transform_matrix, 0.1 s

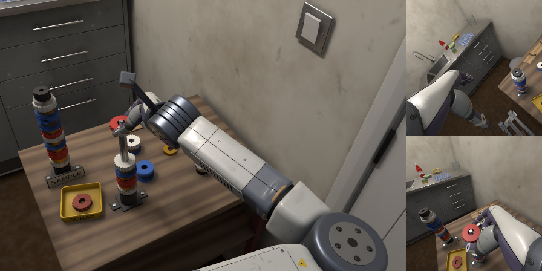R 551 -324 280, 33 61 -72, 88 -48 0, 30, tips 15 15 124, 15 75 125, 6 45 63, -10 42 56, -22 42 51. L 625 -8 417, 0 0 -100, -100 0 0, 96, tips 15 12 123, 21 -106 124, 4 -106 125, -13 -107 122, -28 -104 102. Base. Camera -76 -297 828, 69 -23 -68, -25 -97 7
right matrix: 0.346 0.877 0.334 0.551 0.629 -0.481 0.611 -0.324 0.696 -0.002 -0.718 0.280; gripper: 0.030; thumb: 0.015 0.015 0.124; index: 0.015 0.075 0.125; middle: 0.006 0.045 0.063; ring: -0.010 0.042 0.056; little: -0.022 0.042 0.051
left matrix: 0.001 -1.000 -0.001 0.625 -1.000 -0.001 0.000 -0.008 0.000 0.001 -1.000 0.417; gripper: 0.096; thumb: 0.015 0.012 0.123; index: 0.021 -0.106 0.124; middle: 0.004 -0.106 0.125; ring: -0.013 -0.107 0.122; little: -0.028 -0.104 0.102
base: 0.000 0.000 0.000

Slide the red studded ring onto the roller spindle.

right matrix: 0.347 0.876 0.334 0.551 0.629 -0.481 0.610 -0.324 0.696 -0.001 -0.718 0.270; gripper: 0.014; thumb: 0.016 0.033 0.121; index: 0.016 0.058 0.122; ring: -0.010 0.043 0.056; little: -0.021 0.042 0.050
left matrix: 0.001 -1.000 0.000 0.625 -1.000 -0.001 0.000 -0.008 0.000 0.000 -1.000 0.417
